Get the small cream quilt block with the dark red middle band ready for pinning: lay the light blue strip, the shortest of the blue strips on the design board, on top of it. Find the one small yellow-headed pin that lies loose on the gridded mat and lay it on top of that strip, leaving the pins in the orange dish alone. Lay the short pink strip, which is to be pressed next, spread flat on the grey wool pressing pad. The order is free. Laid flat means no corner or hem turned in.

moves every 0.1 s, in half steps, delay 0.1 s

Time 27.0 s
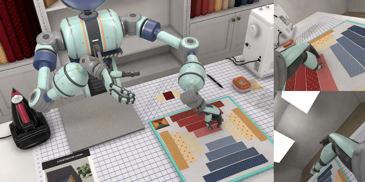C540 R488680470598511484482511402096t515488623i521606624m504606625r487607622e382724512 L574773499505599485406500467002t516458622i515426625m506456573r490460564e553714583

Lt499508503i500498501m500500502r500500502
Lt498508504i499498501m500500503r500500503
L498498504t499507504i499501501
Lt500500501
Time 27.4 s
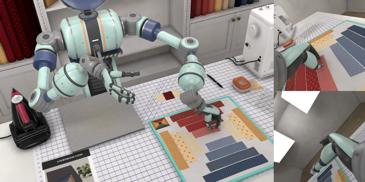C540 R488680470598511484482511402096t515488623i521606624m504606625r487607622e382724512 L573773499505599485405500467002t515460624i516431625m506456573r490460565e553714583

Lt500496500i500504500
Lt500495500i500505500
Lt500495500i500505500
Li500505500
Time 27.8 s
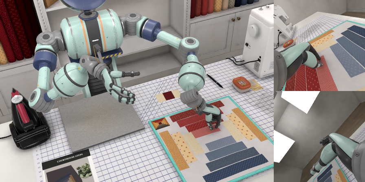C540 R488680470598511484482511402096t515488623i521606624m504606625r487607622e382724512 L574773499505599485406500467000t515457624i515433626m506456574r490460566e553714583

Lt500497500i500506500
Li501507500
Li501507500
Li501508499
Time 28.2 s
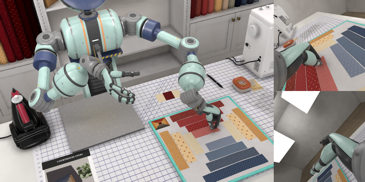C540 R488680470598511484482511402096t515488623i521606624m504606625r487607622e382724512 L574773499505599485406500467000t515454625i515438626m506456574r490460566e553714583

Li501509499
L497500502i501508499
Li501508499
Li501509498
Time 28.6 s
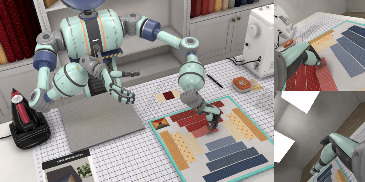C540 R488680470598511484482511402096t515488623i521606624m504606625r487607622e382724512 L574773499505599485406500467000t515455625i516443627m506456574r490460566e553714583

Li501509497
Lt500493498i501508498
Lt501488496i502512496m500500498r500500498
L499500506t502482494i503517494m500500497r500500497
L505500506t502482493i503519493m500500497
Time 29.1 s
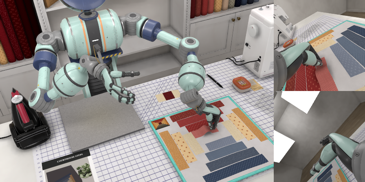C540 R488680470598511484482511402096t515488623i521606624m504606625r487607622e382724512 L573773499505599485405500467000t515456625i516445626m506456574r490460566e553714583

L510500507m500500497r500500497
L516500511m500500497r500500497
L520500513m500500497
L522500513m500500497r500500497
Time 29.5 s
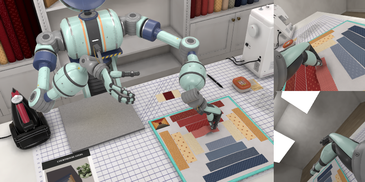C540 R488680470598511484482511402096t515488623i521606624m504606625r487607622e382724512 L575773500505599485405500467000t514456625i516447626m506456570r490460562e554714584

L521500512m500500497
L514500509m500500497r500499497
L508498507t503482494i503516494
L504492505t502491497i502509497m500500502r500500501
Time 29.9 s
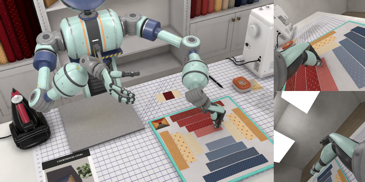C540 R488680470598511484482511402096t515488623i521606624m504606625r487607622e382724512 L579773501505599485405500467000t514456625i516447626m506456567r490460559e555714585

L501486504t501496498i500506498m500500506r500501506
L495486504t501505499i498499499m500501508r500502507
L491488502502498499500t500508499i498496499m500500506r500501506
L488492501t501510499i499492499r500500503
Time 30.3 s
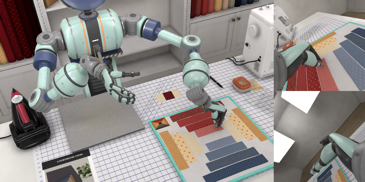C540 R488680470598511484482511402096t515488623i521606624m504606625r487607622e382724512 L580771502505599485405500467000t514458625i517446626m506456571r490460563e555713586

L488494501500500497500t500511500i499489500r500499502
L488496501t500512500i499488500
L488496501500500497500t500512500i499488500
L488498501
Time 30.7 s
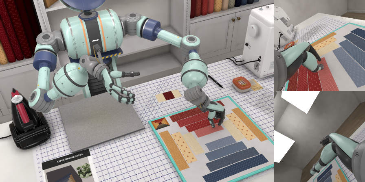C540 R488680470598511484482511402096t515488623i521606624m504606625r487607622e382724512 L578770501507599485406501467009t515470624i516436625m506456574r490460566e555713585

L491500502
hold
hold
hold
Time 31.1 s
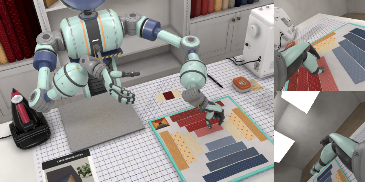C540 R488680470598511484482511402096t515488623i521606624m504606625r487607622e382724512 L577770501507599486406502467021t515478624i515428625m506456574r490460566e554713584

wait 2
L499502506500500497500
L500506507500502497500
L499510506
L501510504
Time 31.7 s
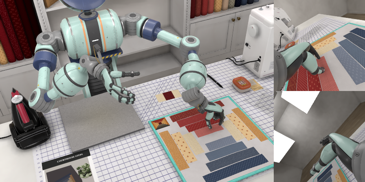C540 R488680470598511484482511402096t515488623i521606624m504606625r487607622e382724512 L577771501508599486406503467021t515478624i515428625m506456574r490460566e554713584

L498510504
L498510504
L498498504
R500500503
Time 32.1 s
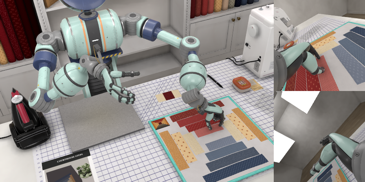C540 R488680470598511484482511402096t515488623i521606624m504606625r487607622e382724512 L577773501508599486405503467021t515477624i515428625m506456574r490460566e554714584

hold
hold
hold
hold
L497502502
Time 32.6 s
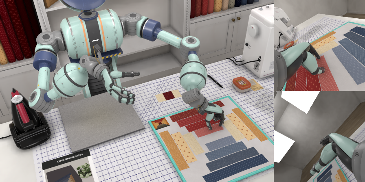C540 R488681470598511484482511402096t515488623i521606624m504606625r487607622e381724512 L577773501508599486405503467021t515478624i515428625m506456574r490460566e554714584

L497504502t500499500i500501500
L495504504t500496500i500504500
L494504502502500499500
L494504502t500497500i500504500
L494504502t500497500i500504500
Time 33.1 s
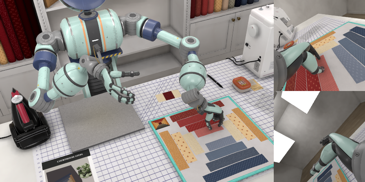C540 R488680470598511484482511402096t515488623i521606624m504606625r487607622e381724512 L576773501509599486405504468017t515475624i515431625m506456574r490460566e554714584

L494504502i500504500
L494504502t500498500i500504500
R500498503 L494504502t500498501i500504500
L494504502t500498501i500504500
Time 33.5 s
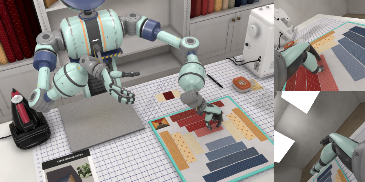C540 R488681470598511484482511402096t515488623i521606624m504606625r487607622e381724512 L576773500509599486405504468011t515471624i515435625m506456574r490460566e553714583

L494502502t500498501i500505500
L492504503t500497500i500505500
L491504502t500496500i501505500
Li501505500
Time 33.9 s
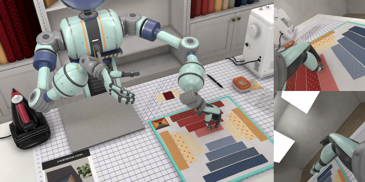C540 R488680470598511484482511402096t515488623i521606624m504606625r487607622e381724512 L575773500509599486405504468004t515467624i516440625m506456574r490460566e553714583

L494502502t500498500i501505500
L494502502t500497501i500505500
L494502502i500505500
L494502502t500498500i501505499
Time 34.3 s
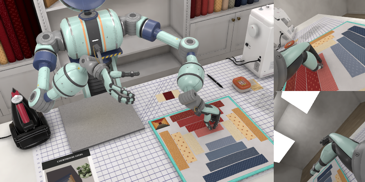C540 R488680470598511484482511402096t515488623i521606624m504606625r487607622e381724512 L573773500509599486405504468000t515463624i516446626m506456574r490460566e553714582

L494502502t500496500i501505499
Lt500496500i501505498
hold
Lt500495500
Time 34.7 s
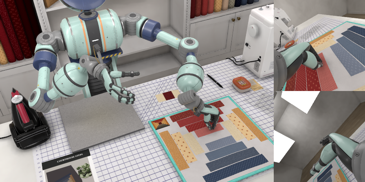C540 R488680470598511484482511402096t515488623i521606624m504606625r487607622e381724512 L573773499509599486406504467000t515459624i517448626m506456574r490460566e552714582

L498502504t500495500i500504499
Lt500494500
hold
L499496506t500493498i501508498
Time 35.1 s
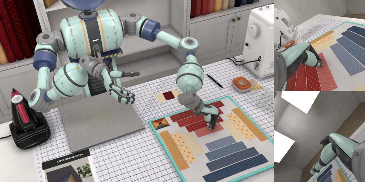C540 R488680470598511484482511402096t515488623i521606624m504606625r487607622e381724512 L573773499509599486406504468000t515457626i516446626m506456574r490460566e552714582

L499490506t501490496i502511496r500500499
L502488506t501497498i501504498
L504488505500500503500t501510500i499490501
L505490506t501517499i499485500
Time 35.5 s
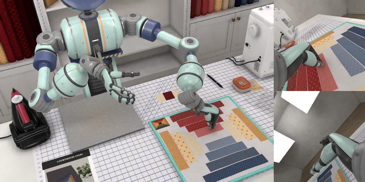C540 R488681470598511484482511402096t515488623i521606624m504606625r487607622e381724512 L573772500509599487405504468000t514459626i517449625m506456574r490460566e553714582

L506492505t500517499i498479501r500500501
L505496506498500501500t500513499i499482500
L508496507i499491499
L506498508500500503500
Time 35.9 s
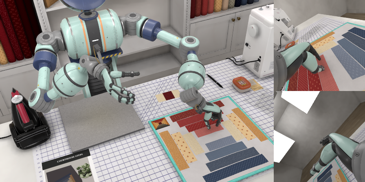C540 R488681470598511484482511402096t515488623i521606624m504606625r487607622e381724512 L574771500508599486405503467018t515476625i515430627m506456574r490460566e554713583

L508498507t500501500
L506500508
L506502508498500501500
L505502506
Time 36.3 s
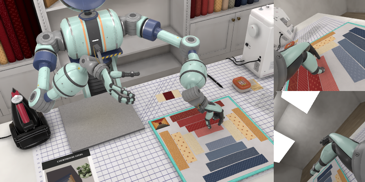C540 R488681470598511484482511402096t515488623i521606624m504606625r487607622e381724512 L576771501506599486405501467021t515478624i515428625m506456574r490460566e554713584

L504502505
L501506504
L498508504
L497508502
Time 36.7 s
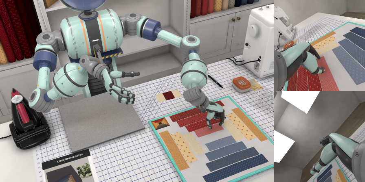C540 R488681470598511484482511402096t515488623i521606624m504606625r487607622e381724512 L577772501506599485405501468021t515478625i515428625m506456574r490460566e555713585

L497504502
hold
hold
L498502504500502503500
